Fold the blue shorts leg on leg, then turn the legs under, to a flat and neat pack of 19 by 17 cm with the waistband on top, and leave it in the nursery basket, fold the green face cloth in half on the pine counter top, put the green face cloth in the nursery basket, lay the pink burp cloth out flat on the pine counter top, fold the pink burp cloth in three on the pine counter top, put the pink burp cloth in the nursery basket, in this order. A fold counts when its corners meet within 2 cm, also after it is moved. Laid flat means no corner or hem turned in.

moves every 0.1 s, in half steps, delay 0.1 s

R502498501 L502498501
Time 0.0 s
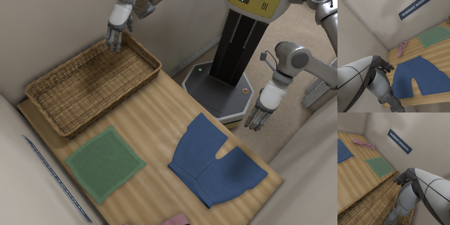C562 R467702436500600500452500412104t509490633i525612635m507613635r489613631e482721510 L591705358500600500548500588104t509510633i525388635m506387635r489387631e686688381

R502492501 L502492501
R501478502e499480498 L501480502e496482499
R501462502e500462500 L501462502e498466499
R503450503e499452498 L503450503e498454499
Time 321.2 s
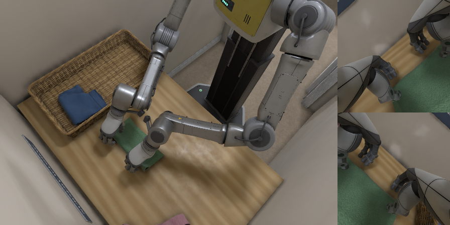C562 R458765356504600505438506422041t514522634i525580635m507579635r488580631e510713453 L483765330506600504581493558041t514478634i525420635m507420636r489421632e590703337

R501522502e488494501 L501522502
R501520502e488494501 L501520502
R501516502e488492501 L501516502
R501514504e488492501 L501512504
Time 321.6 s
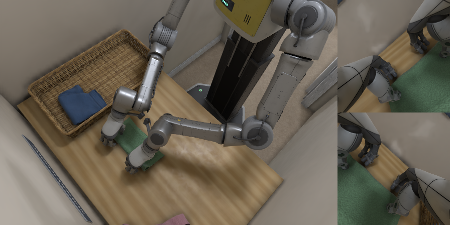C562 R458770356503600505438506422041t514522634i525580635m507579635r488580631e508713454 L483770330505600504581493558041t514478634i525420635m507420636r489421632e589704339

L503506503
hold
L501502502
R501502502 Lt500501500
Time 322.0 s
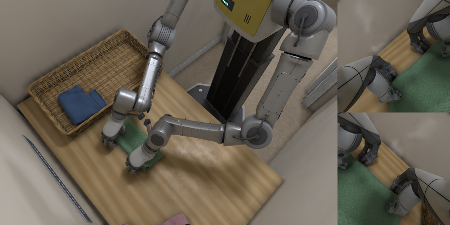C562 R458772356504600505438506422040t514523634i525579635m507579635r488580631e506712454 L483772330505600504581493558040t514477634i525420635m507420636r489421632e589705340

Rt500499501
Rt500500501i500499500m500499500r500499500 Lt500499500i499501500m500502500r500503500
R504502505t501504500i500496500m500495500r500496500 L503500503t501495500i499504500m500505500r500506500
R504502507t501505500 L506500507i500504500m500506500
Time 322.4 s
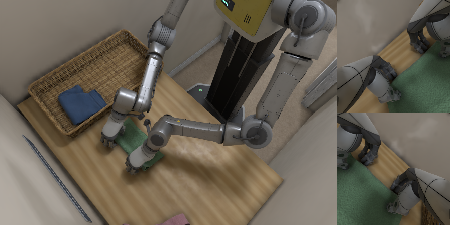C562 R458772356504600505438506422039t514523634i525579635m507579635r488580631e506712454 L483772330506600504581493558040t514477634i525421635m507422636r489422632e589705340

R507502509498500501500t501505500i500496500m500495500r500496500 L506500507i500504500m500506500r500506500
R507502509i500496500m500495500r500496500 L506500507t501496500i500504500m500506500r500506500
R505502509t501504500i500496500m500495500r500496500 L508500506t501496500i500504500m500506500r500506500
R504502507t501504500i500496500m500495500r500496500e490500509 L508500506i500504500m500506499r500506500
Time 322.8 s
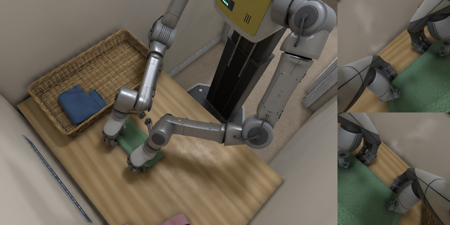C562 R459772357504600505438506422027t515529634i525573635m507572635r488574631e507713456 L484772331505600504581493558027t515472634i525427635m507430636r489430632e590705340

R507502509i500496500m500495500r500496500e484498511 L506500507t501497500i500504500m500506499r500506500
R507502509t500503500i500496500m500495500r500496500e486498510 L506500507t500497500i500504500m500505500r500506500
R507502509t500503500i500495500m500495500r500496500 L508500506t500497500i500504500m500504500r500506500
R507502509t500502500i500495500m500495500r500496500 L508500506t500497500i500504500m500505500r500506500
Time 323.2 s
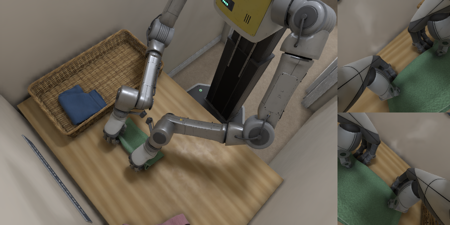C562 R460772358503600505438506422017t516534634i525568635m507566635r488569631e504713458 L485772332505600504581493558017t516467634i525431635m507436635r489438632e591706340

R507502509t500502501i500495500m500495500r500496500 L508500506t500497501i500505500m500505500r500506499
R507502509t500502501i500495500m500495500r500496500 L508500506t500497501i500505500m500505500r500506499
Rt500502501i500495500m500494500r500496500 Lt501497501i500505500m500505500r500506500
Rt501504500i500494499m500494499r500496500 Lt501495500i500506500m500506500
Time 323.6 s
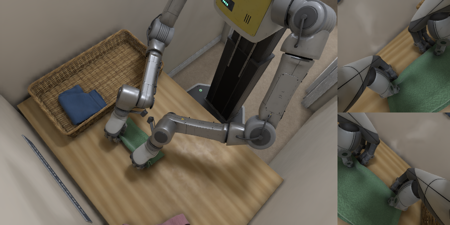C562 R461772359503600504438506422008t516538634i525563636m507561636r488564631e505714460 L486772332505600504581494558008t516463635i525436636m507441636r489446631e592706340

Rt501505500i500493499m500493499r500496500 Lt501494500i500506500m500507500
Rt501505500i500493500m500492499r500495500 Lt501493499i500507499
Rt500501500m499497499r500495500 Lt501497499i499508499m499504498
Rt500501499i499492498r500495500 Li499508499
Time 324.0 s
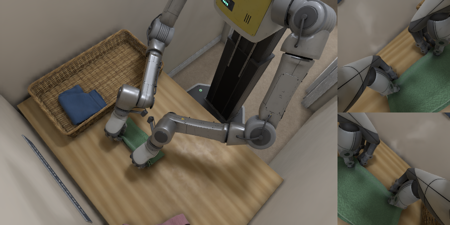C562 R461771359503600504438505422004t516538636i526559637m507558638r488558631e505714460 L486771332505600504581494558005t516463636i526440636m507444638r489449632e593706340

Rt502514496i498491497m499492497r500494500 Lt501493498i499505498m499506497
Rt503524492i496487495m500489495 Lt502483496i498507497m500508497
Rt504532488i495484493m499487494 Lt503473491i497511495m499510495
R501502504t504531488m499488494 Lt504466487i496514493m499512494
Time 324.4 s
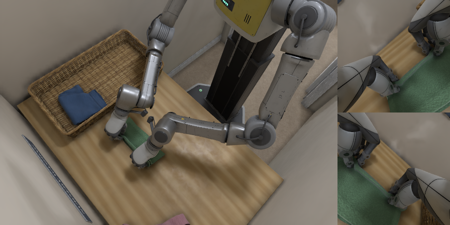C562 R461771359503600504438506422002t516538635i525556636m507557637r488552631e505714460 L486771332505600504581494558003t516464636i525445636m507445637r489449632e592706340

R504492505t504530488 L505494503498500501500t504467487i496514493
R505482509t504530488e485498513 L508482506t504467487
R507472510498500501500t504530488i500483493e472494520 L510472507499500502500t504468487
R509464510t504530488e467488522 L509464510t504469487
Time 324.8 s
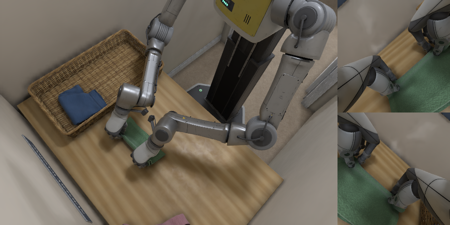C562 R462769360503600504438506422001t517539635i521556636m507557637r488552631e504714461 L487769333505600503581494558001t516461635i521444636m509445638r489449632e594706339

R511458509496500501500t504530488e466486520 L510458512499500502500t504469487
R510456512t504530488e465486522 L511456511t504469487
R510454514497500503500t504530488e465486522 L514456513499500502500t504469487
R512454513t504530488e474490520 L514454515497500503500t504469487
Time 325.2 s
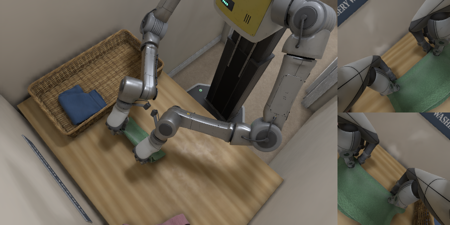C562 R464761362502600502438503422001t517539635i521556636m507557637r488552631e497713467 L489761335503600502581496558001t517461635i521444636m509444638r489449632e597705337

R516452514497498503500t504530488 L514450515497500503500t504469487
R519450516495498504500t504530488e506508513 L517450516497500505500t504469487e511490487
R517448518495500504500t504530488e510510514 L517448518495500505500t504469487
R517446518495500504500t504530488 L519448517495500505500t504469487
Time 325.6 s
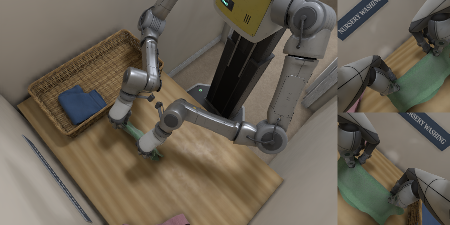C562 R467751364499600499438499421001t517539635i521557636m507557637r488552631e494713472 L492751338499600500581501559001t517461635i521444636m509444638r489449632e600704335

R518448520495500504500t504530488m499487494 L520448519495500505500t504469487
R518450520495500505500t504530488 L520448519495500505500t504469487
R520452519495500505500t504530488 L520450519495500505500t504469487
R520454521495500504500t504530487i500482492 L518454520495500505500t504469487
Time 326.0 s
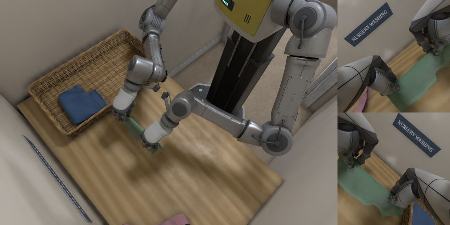C562 R470740368496600495438493421001t517540635i521557636m509557638r488552631e495714476 L496740341495600496581507559001t517461635i521444636m509444638r489449632e604703333

R517454524495500504500t504530487 L517456524497500505500t504469487
R516456527495500504500t504530487 L516458527497500505500t504469487e498494494
R512460530495500504500t504530488i496484493 L511460532497500505500t504469487
R507464533497500503500t504530488 L507462533497502503500t504469487
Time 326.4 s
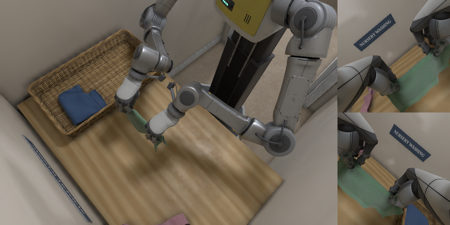C562 R474731373493599490439488422000t517540635i527554636m509558638r488552631e496715479 L499731346490599494580512558001t517461635i521444636m509444638r489449632e605703332

R506466536497500503500t504530488 L504464536497502503500t504469487
R504468536497500503500t504531487i492487494m497485492 L504468536497500503500t504469487
R502472537t504531487 L502472537497500503500t504469487
R501474535499500502500t504531487i492486494e488496524 L501474533497500503500t504469487
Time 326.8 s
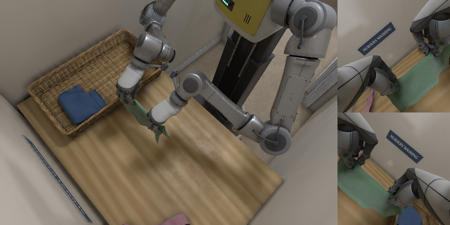C562 R474724380490599487439484422000t517540635i528554635m510558638r488552631e495716485 L500724353488599491580515558001t517461635i521444636m509444638r489449632e603703334

R500478531499500502500t504531488m495485493 L500476531499500502500t504469487
R503482524498500501500t504531487i495484493 L501482527499500502500t504469487
R502488514498500501500t504531488 L502490516t504469487
Rt504531487i498482492 Lt504469487
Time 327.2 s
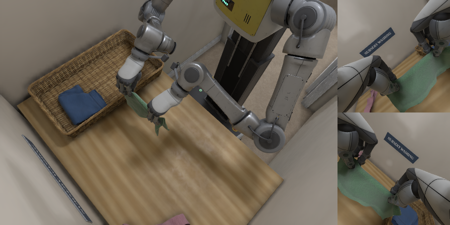C562 R474720386490598486439482423000t517540635i523556636m506555638r488552631e494716490 L500720359486598490580517557001t517461635i521444636m509444638r489449632e599705336

Rt504531487 Lt504469487
Rt504531487 L502498499t504469487
Rt504530487 Lt504469487
Rt504530487 Lt504469487
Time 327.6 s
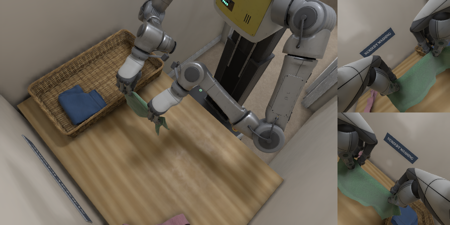C562 R474719386489598486439482423000t517540635i524556636m506555638r488552631e494716490 L500719359486598490580517557001t517461635i521444636m509444638r489449632e599705336

Rt504530487 Lt504469487
Rt504530487 Lt504469487
Rt504530487 Lt504469487
Rt504530487 Lt504469487
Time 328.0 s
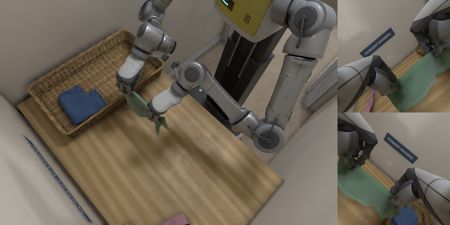C562 R474719386489598486439482423000t517540635i524556636m506555638r488552631e494716490 L500719359486598490580517557001t517461635i521444636m509444638r489449632e599705336

Rt504530487 Lt504469487
Rt504530487 Lt504469487
Rt504530487 Lt504469487
Rt504530487e518510491 Lt504469487
Rt504530487e550526478 Lt504469487
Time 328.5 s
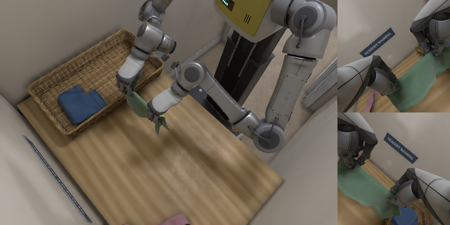C562 R474719386489598486439482423000t517540635i524556636m506555638r488552631e494716490 L500719359486598490580517557001t517461635i521444636m509444638r489449632e599705336

Rt504530487e570536468 Lt504469487
Rt504530487e575534463 Lt504469487
Rt504530487e574528461 Lt504469487
Rt504530487e552516471 Lt504469487
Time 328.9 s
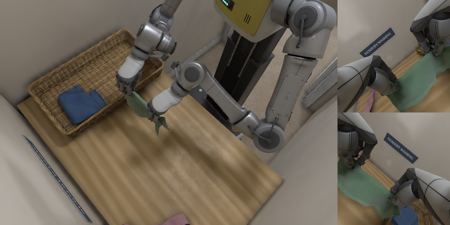C562 R474719386490598486439482423000t517540635i524556636m506555638r488552631e507722485 L500719359486598490580517557001t517461635i521444636m509444638r489449632e599705336

Rt504530487 Lt504469487
Rt504530487 Lt504469487
Rt504530487 Lt504469487
Rt504530487 Lt504469487
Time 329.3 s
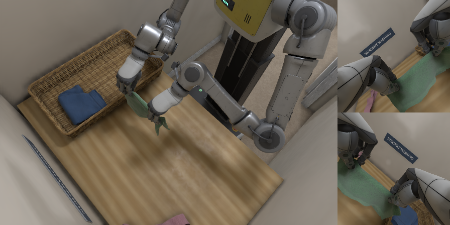C562 R474719386489598486439482423000t517540635i524556636m506555638r488552631e514725481 L500719359486598490580517557001t517461635i521444636m509444638r489449632e599704336

Rt504530487 Lt504469487
R498498509t504530487 L498498509t504469487
R491498521t504530487e472494526 L491498521500502500500t504469487
R485498535500502500500t504530487e461492540 L485496535500504500500t504469487
